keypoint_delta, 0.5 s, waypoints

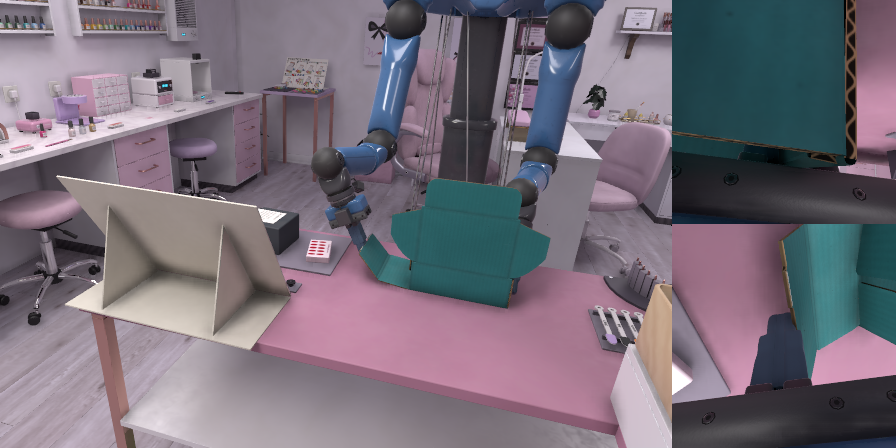R 85 492 1030, 42 90 -14, 85 -44 -27, 0. L 400 514 898, -19 78 -60, 95 0 -31, 13. Base. Camera 546, 1 39 92, 100 -4 0

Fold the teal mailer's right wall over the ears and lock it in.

R505507497516493495521485494 L500509500486497502511497493 B500500500
